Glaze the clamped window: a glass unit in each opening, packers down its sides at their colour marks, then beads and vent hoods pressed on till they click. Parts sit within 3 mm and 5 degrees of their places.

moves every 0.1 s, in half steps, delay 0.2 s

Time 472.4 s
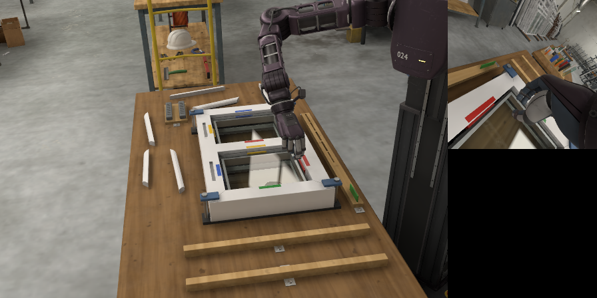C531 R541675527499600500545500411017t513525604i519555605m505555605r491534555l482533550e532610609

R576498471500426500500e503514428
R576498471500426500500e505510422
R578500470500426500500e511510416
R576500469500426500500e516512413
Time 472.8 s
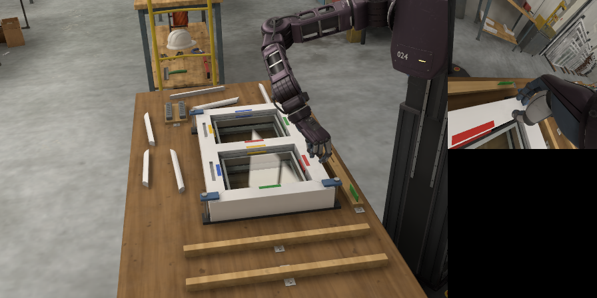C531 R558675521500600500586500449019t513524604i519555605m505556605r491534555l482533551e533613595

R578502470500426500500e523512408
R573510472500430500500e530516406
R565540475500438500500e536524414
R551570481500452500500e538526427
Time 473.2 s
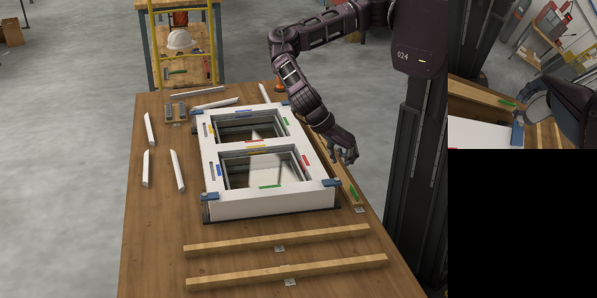C531 R571675515500600500600500491019t513524604i519555605m505556605r491534555l482533551e537615577

R529580491500474500500e531530453
R511564497500490500500
R503538500
hold
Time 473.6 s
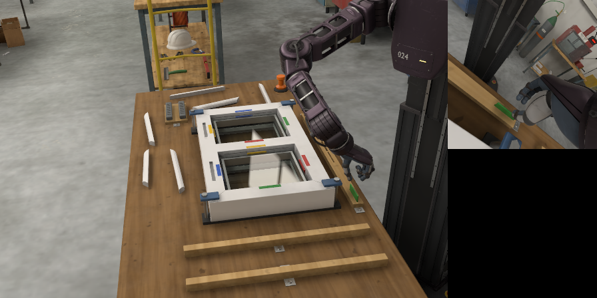C531 R577689513501600500599499514019t513524604i519555605m505556605r491534555l482533551e543621567

hold
hold
R500514500499502501500
R499530499499504501500
R500534500
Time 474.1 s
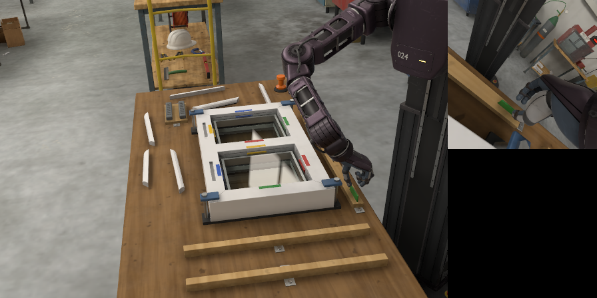C531 R577692513500600500599500513019t513524604i519555605m505556605r491534555l482533551e544623566

R501524499
R503514500
hold
hold
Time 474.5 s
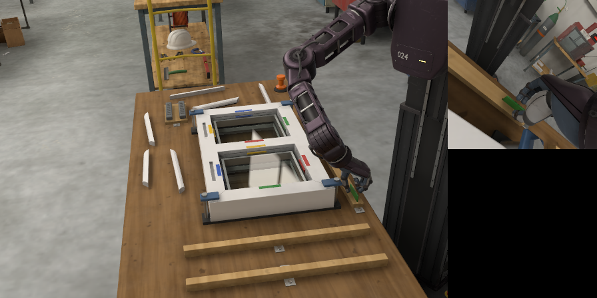C531 R577697513500600500599500512019t513524604i519555605m505556605r491534555l482533551e546626566

Rt500504500i500495500m500495500
hold
Rt500504500i500495500m500495500
Rt500504500i500495500m500495500
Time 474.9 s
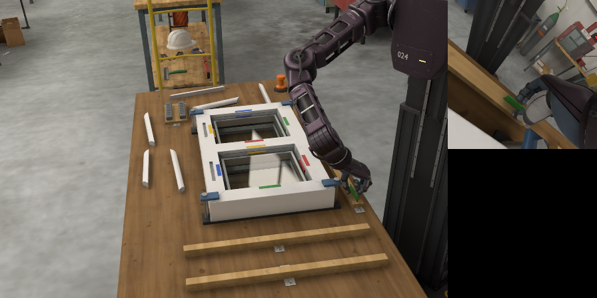C531 R577697513500600499599500512013t513526604i520551605m505552605r491534555l482533551e546626566

Rt500504500i500495500m500495500
Rt500504500i500494500m500495500
Rt500504500i500495500m500495500
Rt500504500i500499499m500497500
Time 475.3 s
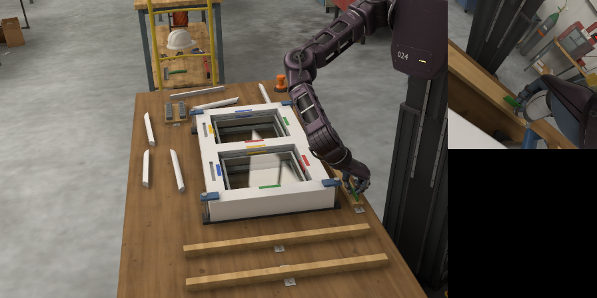C531 R577697513500600499599500512002t513531604i520546606m506546606r491534555l482533551e546626566

Rt500501500i500497499
Rt501507497i499494497m499496497l500500499
R500500500t501514494i498490497m499493496r500500497l501500498
Rt502517493i497489496m499491495
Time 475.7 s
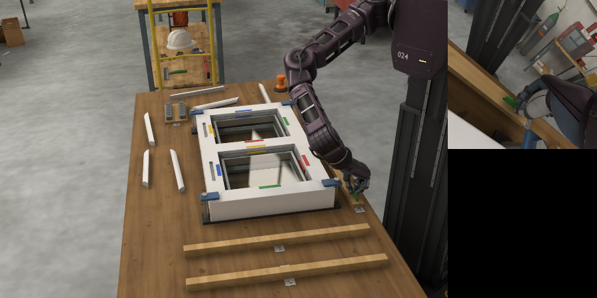C531 R577697513500600499599500512000t513532605i521545606m505545606r491534555l482533550e546626566

Rl501500498
Rr500500498l501500498
Rr500500498
Rr500500498l500500498
hold
Rr500500498l500500498
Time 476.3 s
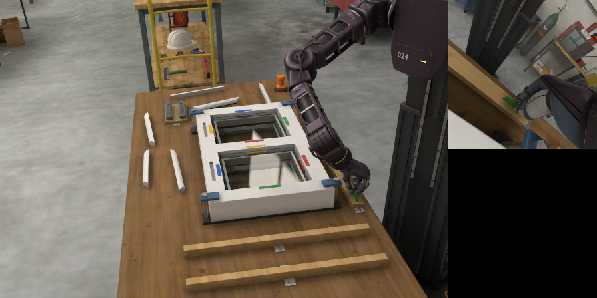C531 R577697513500600500599500512000t513533604i521544606m505544605r492534550l482533546e546626566

R500490500
R500474500
R501454499m499492496r500501498l500501499
R501438499e482458503
R503422500
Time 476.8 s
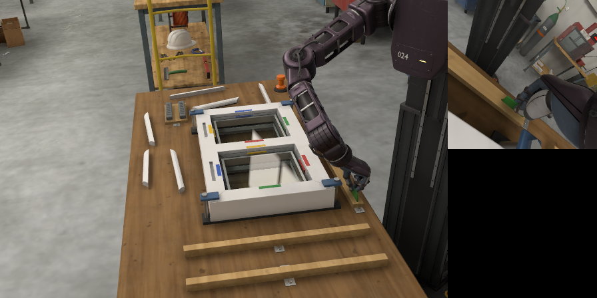C531 R577693513500600499599500512000t513533604i520544606m505544605r492534549l482533544e544624567

R503408500
R503412500r500501499l500501499e482444505
R503428500e487444499
R503456500e493456496
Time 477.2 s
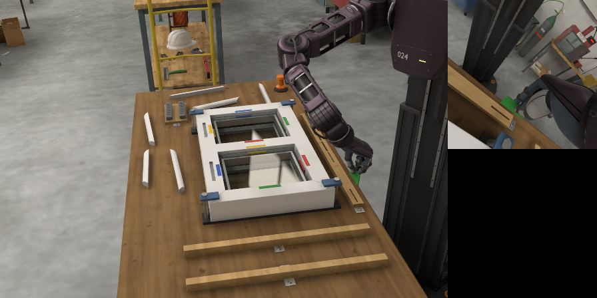C531 R577676513500600499599500512000t513533604i520544606m504544605r492535547l482534544e540613568

R503480500
hold
R503498500
hold
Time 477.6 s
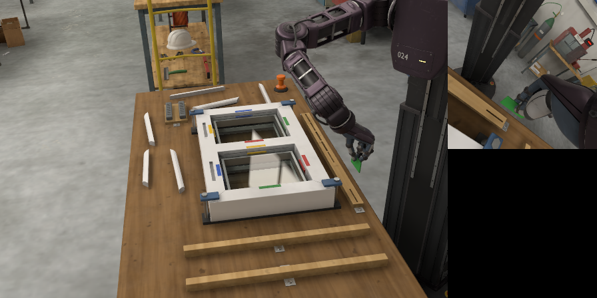C531 R577670513500600499599500512000t513533604i520544606m504544605r492535547l482535543e539608568

B499501499
B494505493
B484514481
Rt502516493i497489495r500501500 B472525467
B462534456
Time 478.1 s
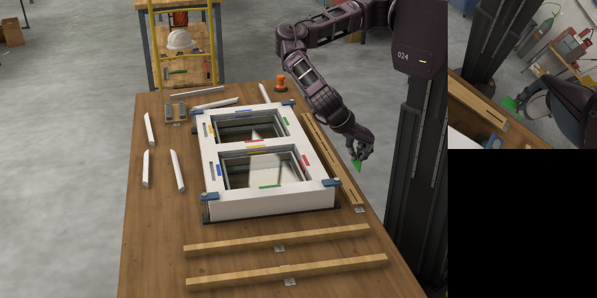C531 R579671515501600500600500508000t513533604i520543606m504544605r492535547l482535543e542608570

B455539449
B453541447
B456539449
B462535455
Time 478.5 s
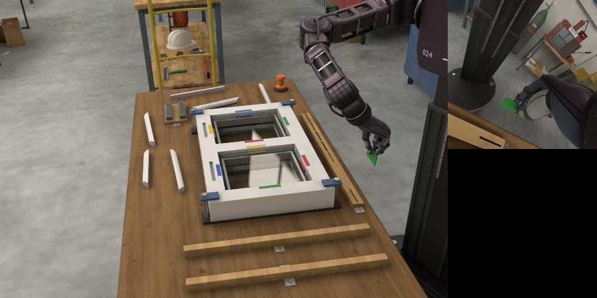C531 R596670522500600499600500494000t512533604i521542605m504544605r492536547l482535543e564608582

B470527465
B481517478
hold
hold
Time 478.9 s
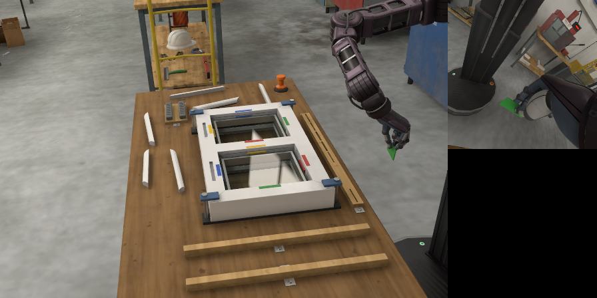C531 R606670525499600500599501485000t512533604i521542605m504544605r492536547l482535543e582608589

hold
hold
hold
hold
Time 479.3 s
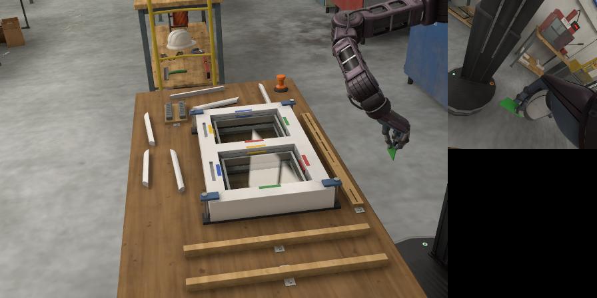C531 R604670526500600499599500486000t512533604i521542605m504544605r492536547l482535543e582608589

hold
hold
hold
hold
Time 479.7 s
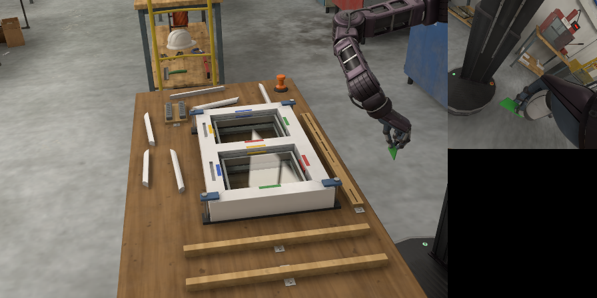C531 R605670526500600499599500486000t512533604i521542605m504544605r492536547l482535543e582608589

Rt503517493i495490495
R499500501500506500500
R483500507500524500500
R467498513500542500500t504517493i500491496
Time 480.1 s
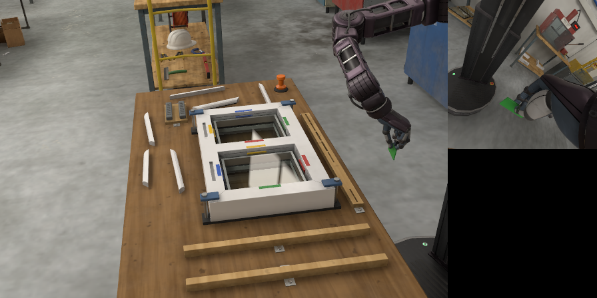C531 R605670526500600499599500485000t512533604i517543605m504544605r492536547l482535543e582608589

R453498520500558500500
R448500523500566500500e494488570
R446500522500572500500e497484570
R445498520500572500500i497489495e500482567
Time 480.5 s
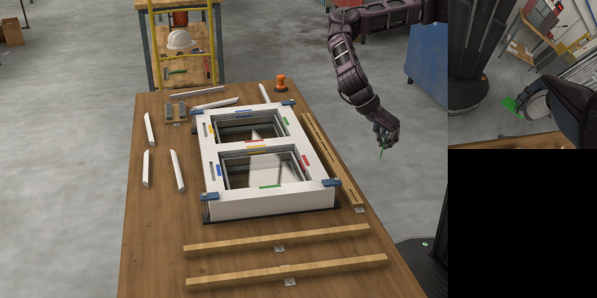C531 R596670529500600500587500451000t512533604i520543605m504544605r492536547l482535543e581607601

R446498522500572500500e502484561
R443500522500572500500e503478554
R445498523500570500500
R445498523501572501500
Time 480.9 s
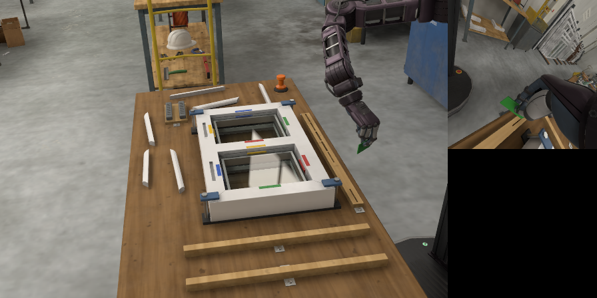C531 R583670534500600500547500412000t512533604i519543605m504544605r492536547l482535543e581603613

R446498522500572503500
R445498520499572501500
R446498522500570500500e504466517
R445498520500572500500e504482514
